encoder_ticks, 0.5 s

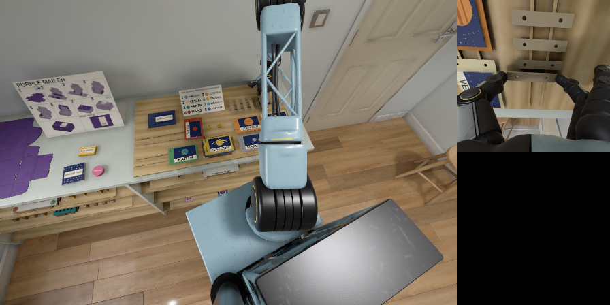R joints 25 56 -10 91 16 33 -28, 681 -382 54, 1 -1 -100, 97 -25 1, 97, tips 0 -66 176, 30 116 164, 0 55 178, -30 111 167. Torso joints 647. Camera -1 174 940, 44 -21 -87, -44 -90 0
2327,2688,1932,3083,2224,2429,1724,97,0,-66,176,30,116,164,0,55,178,-30,111,167,647

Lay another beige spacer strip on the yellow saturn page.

2240,2597,1939,3265,2235,2340,1780,82,0,-61,176,30,112,166,0,49,178,-30,111,167,647
